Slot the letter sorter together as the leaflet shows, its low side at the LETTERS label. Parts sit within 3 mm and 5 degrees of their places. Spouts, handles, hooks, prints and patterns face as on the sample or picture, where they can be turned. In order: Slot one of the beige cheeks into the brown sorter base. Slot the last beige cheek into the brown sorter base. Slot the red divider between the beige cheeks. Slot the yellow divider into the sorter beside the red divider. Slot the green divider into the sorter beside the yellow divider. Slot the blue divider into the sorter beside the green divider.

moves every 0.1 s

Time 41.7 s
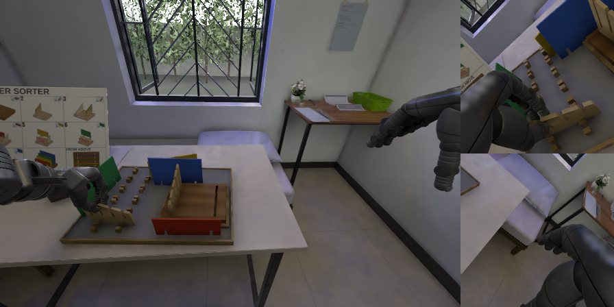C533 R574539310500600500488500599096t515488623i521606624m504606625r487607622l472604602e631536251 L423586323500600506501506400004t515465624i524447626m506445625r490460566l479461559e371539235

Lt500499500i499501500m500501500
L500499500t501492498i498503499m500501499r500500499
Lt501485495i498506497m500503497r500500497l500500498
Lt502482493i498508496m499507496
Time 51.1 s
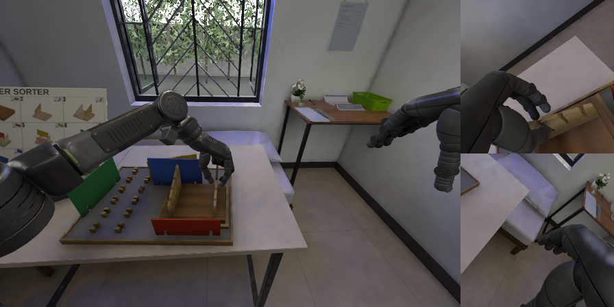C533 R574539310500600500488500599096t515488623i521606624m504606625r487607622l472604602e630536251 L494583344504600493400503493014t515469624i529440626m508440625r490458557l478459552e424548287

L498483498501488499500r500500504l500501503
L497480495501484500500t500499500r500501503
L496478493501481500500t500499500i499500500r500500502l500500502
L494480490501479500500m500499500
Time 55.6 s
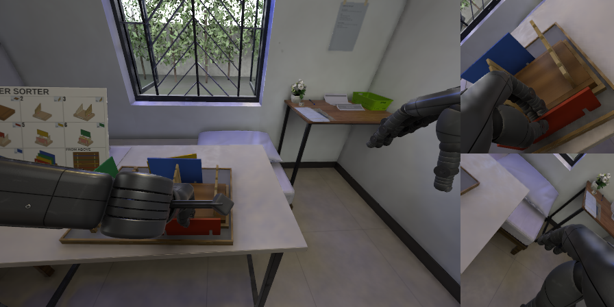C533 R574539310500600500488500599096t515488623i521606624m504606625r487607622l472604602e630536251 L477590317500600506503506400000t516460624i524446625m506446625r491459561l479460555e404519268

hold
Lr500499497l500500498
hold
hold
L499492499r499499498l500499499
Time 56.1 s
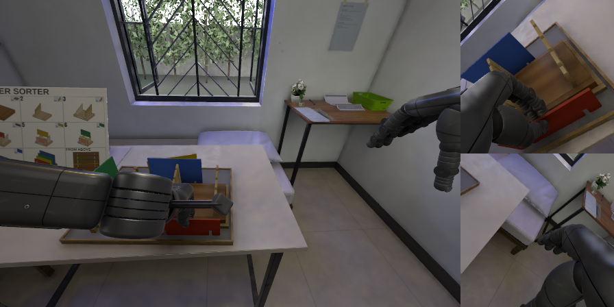C533 R574539310500600500488500599096t515488623i521606624m504606625r487607622l472604602e630536251 L477590317500600506503506400000t515460624i524446625m506446625r490459557l479460552e404519268

L499485499
L500477499e501487492
L500475499
L500481499t502484494m500507497r500499500l500499499
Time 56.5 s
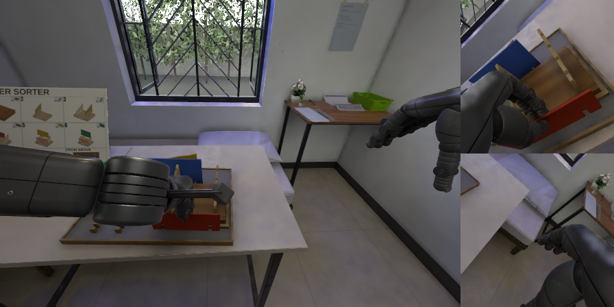C533 R574539310500600500488500599096t515488623i521606624m504606625r487607622l472604602e630537251 L477584317500600506502506400000t515460624i524446625m506446625r490458556l478459551e404515265

L499491499
hold
hold
hold
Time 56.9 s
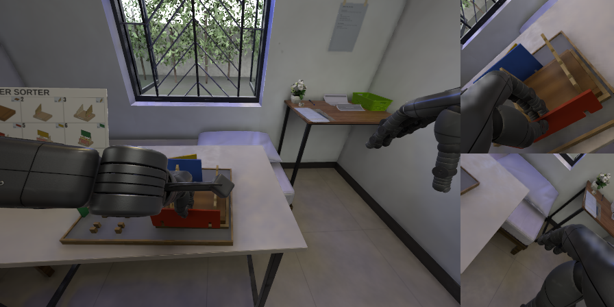C533 R574540310500600500488500599096t515488623i521606624m504606625r487607622l472604602e630537251 L477582317500600506503506400000t515460624i524447625m507446625r490457556l478458551e404515265

L499490499
L500481501
L501470509500499500500
L502467518
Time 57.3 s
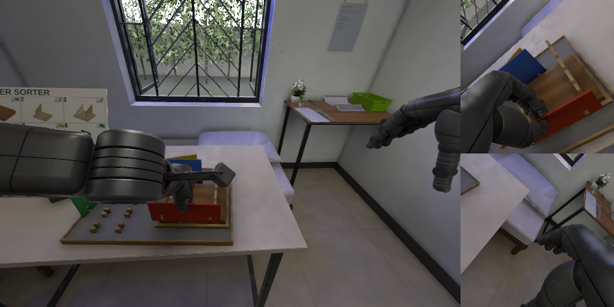C533 R574540310500600500488500599096t515488623i521606624m504606625r487607622l472604602e630537251 L477576318500600506503506400000t515460624i524447625m507446625r490457556l478458551e404513264

L503470526501498500500
L503480528e512496505
L502493522502499500500
L501503514501499500500
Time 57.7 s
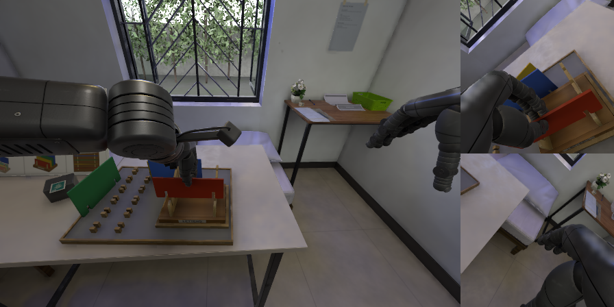C533 R574539310500600500488500599096t515488623i521606624m504606625r487607622l472604602e630536251 L479568328500600507505507400000t515460624i524447625m507446625r490457556l478458551e408511265

L500505505
L499503501
L499500499501500500500
hold
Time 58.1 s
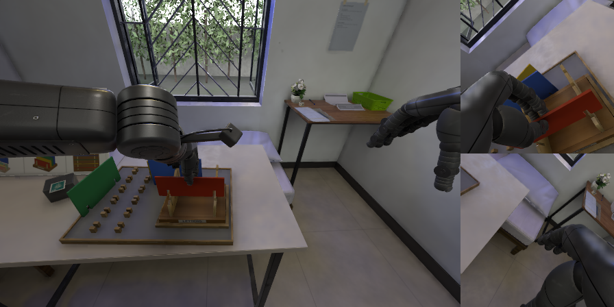C533 R574539310500600500488500599096t515488623i521606624m504606625r487607622l472604602e630536251 L479569330500600507505507400000t515460624i524447625m507446625r490457556l478458551e409512266

hold
L500501499
L500504499
L500508498t503484494i497509496
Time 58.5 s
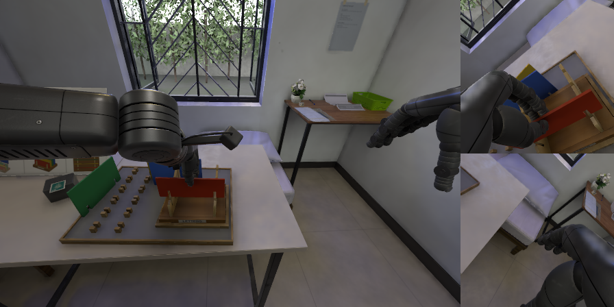C533 R574539310500600500488500599096t515488623i521606624m504606625r487607622l472604602e630536251 L479571330500600508505508400000t515460624i524447625m507446625r490457556l478458551e409512266

L499509498
L499511499
L499511499
L499508499
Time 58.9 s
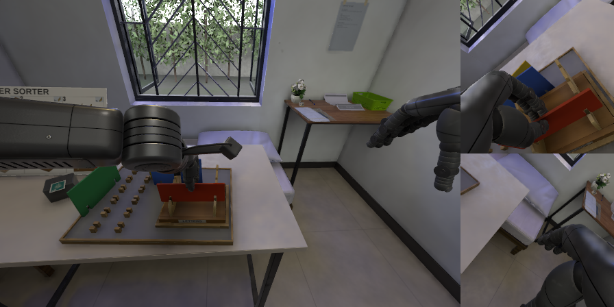C533 R574539310500600500488500599096t515488623i521606624m504606625r487607622l472604602e630536251 L479574330500600508505508400000t516460624i524447625m507446625r490457556l478458551e409514268

hold
L499500499
hold
hold
L500505499
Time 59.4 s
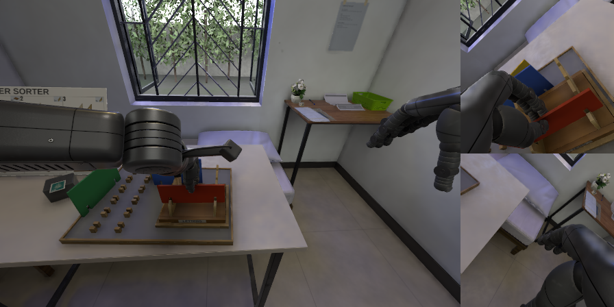C533 R574539310500600500488500599096t515488623i521606624m504606625r487607622l472604602e630536251 L479575330500600508505508400000t516460624i524447625m507446625r490457556l478458551e409514268

L500510499500500501500
L499514499e504502504
L499514499500500502500
L500514499
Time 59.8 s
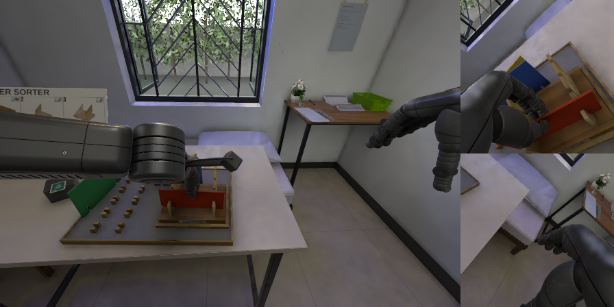C533 R574539310500600500488500599096t515488623i521606624m504606625r487607622l472604602e630537251 L479581330498600508505508400000t516460624i524447625m507446625r490457556l478458551e410515269

L500514499499500502500
L498513499
L496512499
hold
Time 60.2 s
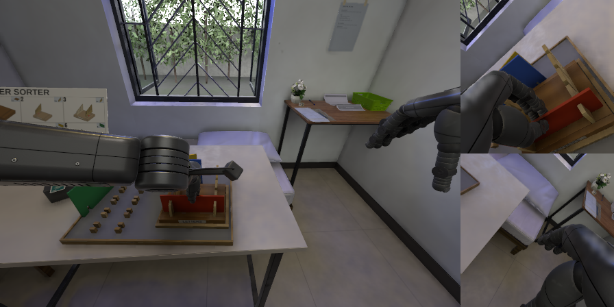C533 R573540310500600500488500599096t515488623i521606624m504606625r487607622l472604602e630537251 L479585330497600507505507400000t516460624i523447625m507446625r490457556l478458551e411517271

L500502498
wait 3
L499501499t501492497i499504498m499504498
L499500498t499500500i500500501m500501500
L499499498t500501500i500499500m500499500
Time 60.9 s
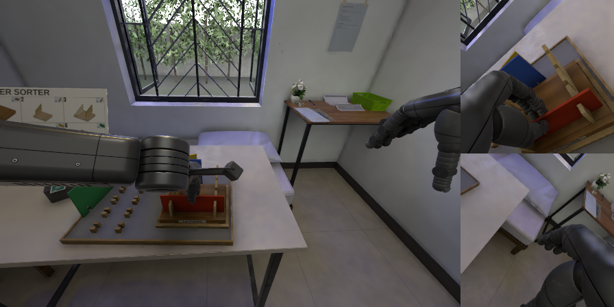C533 R574540310500600500488500599096t515488623i521606624m504606625r487607622l472604602e630537251 L479585330497600507505507400000t515461624i524446625m506445625r490457556l478458551e411517271

L499498498t500502500i500499500m500498500
L499497499t500502500i500498499m500498500
L499495499t500503500i500497500m500497500
L499488499t500507500i500493500m500493500r500501502l500501503
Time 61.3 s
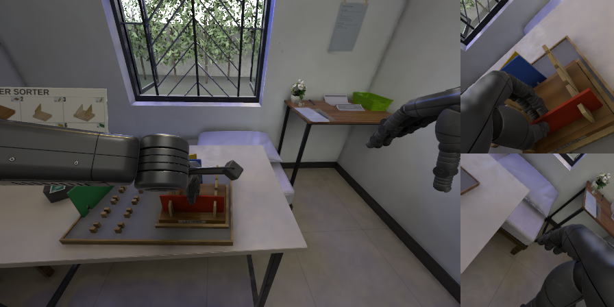C533 R574539310500600500488500599096t515488623i521606624m504606625r487607622l472604602e630537251 L479584330497600507505507400007t515464624i524443625m507442625r490457556l478458551e411517271

L498479500r500502506
L496469505500499499500i500495500m500496500r500501505l501502506
L491465513500497499500r500501503l501501503e500489492
L483473528500494499500r500500502e503495498
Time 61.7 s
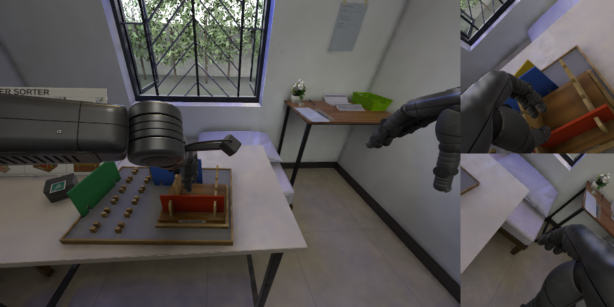C533 R574539310500600500488500599096t515488623i521606624m504606625r487607622l472604602e630536251 L477573333498600507508507401017t515469624i524437625m507437625r490459562l478460556e410514268

L475486542500492500500r500500502l500500502e504504505
L471495551500490499500r500500502e506511511
L469497553500489499500r500500502e510513514
L470496552501489499500r500500502l500500502e513513515
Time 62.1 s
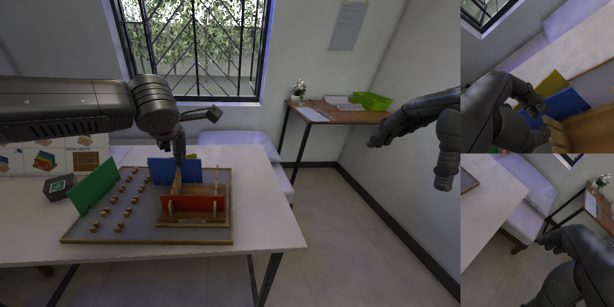C533 R574539310500600500488500599096t515488623i521606624m504606625r487607622l472604602e630536251 L466570352498600505521506402018t515469624i524437625m507437625r490459564l478460558e412516271

L470496551501490499500e517514517
L470496551501490499500l501500501
L471501548501490499500r500501501l501500501
L479514535501493500500
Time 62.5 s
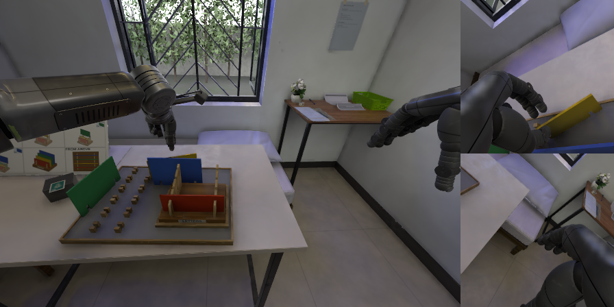C533 R574539310500600500488500599096t515488623i521606624m504606625r487607622l472604602e630536251 L455570372498600505534506406018t515469624i524437625m507437625r490460566l479461559e419522278

L488527519501496500500
L496530505
L499523500
L499513499
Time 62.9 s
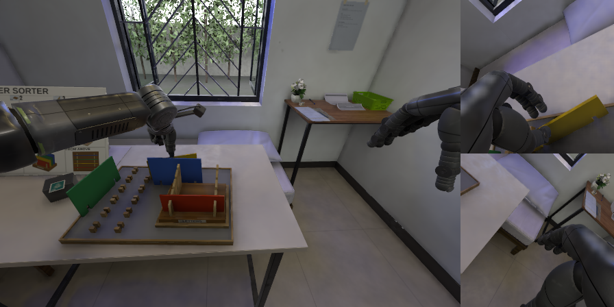C533 R574539310500600500488500599096t515488623i521606624m504606625r487607622l472604602e630536251 L454580375498600506536506407018t515469624i524437625m507437625r490460566l479461560e421529281

hold
hold
hold
L500505498t500498500i500503500m500503500e503499501
L500510498t500496500i500505500m500505500
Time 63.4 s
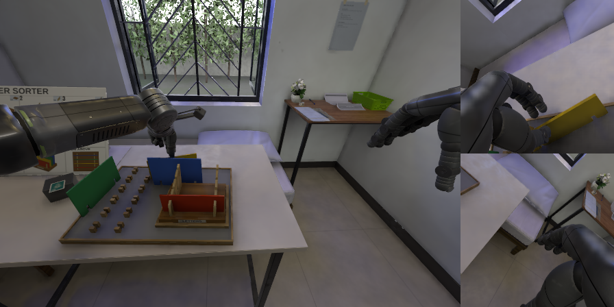C533 R574539310500600500488500599096t515488623i521606624m504606625r487607622l472604602e630536251 L453581375498600506535506407018t515469624i524437625m507437625r490460566l479461560e420529281

L500512499t500496500i500505500m500505500
L499509499t500496500i500505500m500506500
L499506499t500496500i500505500m500506500
Lt500496500i500505500m500506500
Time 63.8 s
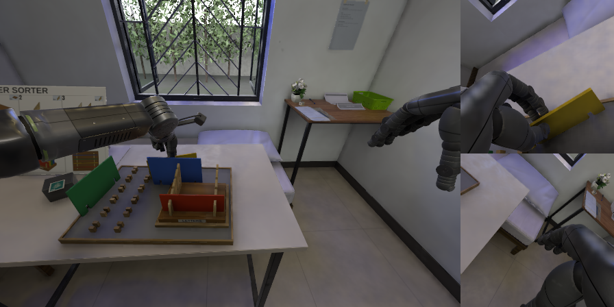C533 R574539310500600500488500599096t515488623i521606624m504606625r487607622l472604602e630536251 L454586375498600506535506407005t515464624i524443626m507444626r490460566l479461560e420530281

Lt500496500i500506500m500505500
Lt500499499i500501499m500502499
Lt500493497i499503498m499503497r500500499l500500499
Lt501487495i498504497m499506496r500500497l500500497
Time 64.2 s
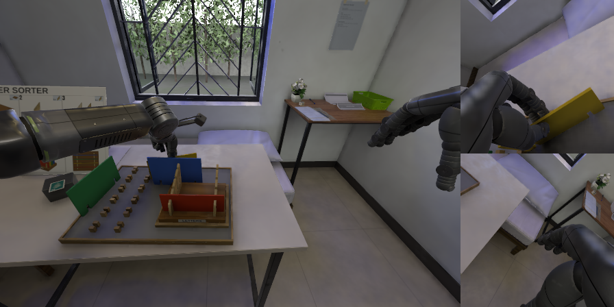C533 R574539310500600500488500599096t515488623i521606624m504606625r487607622l472604602e630536251 L454586375498600506535506407002t515464624i524447625m507447626r490460566l479461560e420530281

Lt502484494i498506497m499507496
Li498507498r500500497
Lr500500497l501499498
Lt501486495l501499498
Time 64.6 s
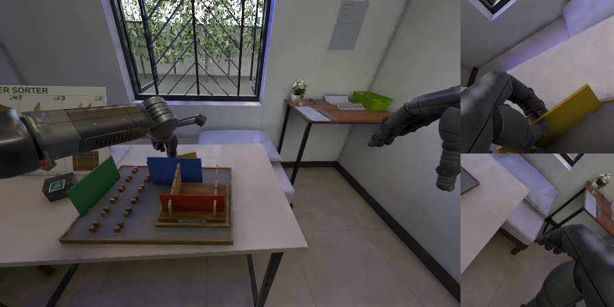C533 R574539310500600500488500599096t515488623i521606624m504606625r487607622l472604602e630536251 L454586375498600506535506407000t515461623i523447625m506447625r490460562l479460556e420530281

L499497499i499507497r500500497l501499498
L499492499r500499497l500500498
L499484499
L499477498r500499497l500500498
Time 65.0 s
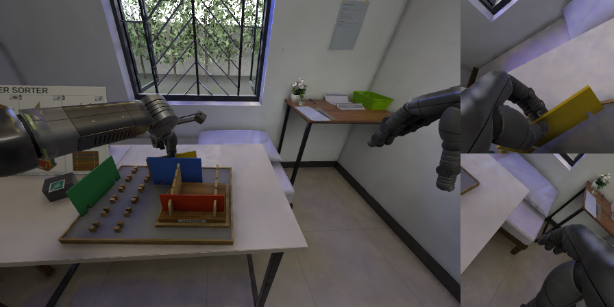C533 R574539310500600500488500599096t515488623i521606624m504606625r487607622l472604602e630536251 L454583375498600506536506407000t515461623i523447625m506447625r490459559l479460554e421529281

L499475498
L499481499
Lr500499499l500499499
hold
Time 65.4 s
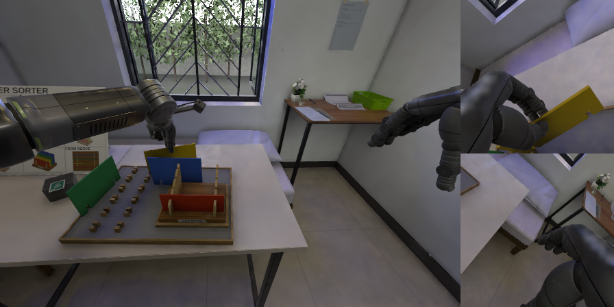C533 R574539310500600500488500599096t515488623i521606624m504606625r487607622l472604602e630536251 L454577375498600506535506407000t515461623i523447625m506447625r490459557l478459552e421527280

hold
L499490499r499499499l500499499
L499478498
L499463498e508487497
